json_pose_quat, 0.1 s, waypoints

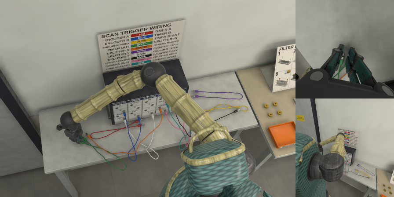R 761 142 37, 0 0 -100, 44 -90 0, 17. Base. Camera 11 340 1729, 36 -34 -87, -65 -76 3
{"arm": {"position": [0.761, 0.142, 0.037], "rotation": [0.001, 0.974, 0.226, -0.001], "gripper": 0.017}, "base": [0.000, 0.000, 0.000]}

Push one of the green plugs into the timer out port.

{"arm": {"position": [0.761, 0.142, 0.021], "rotation": [0.002, 0.974, 0.225, -0.001]}}
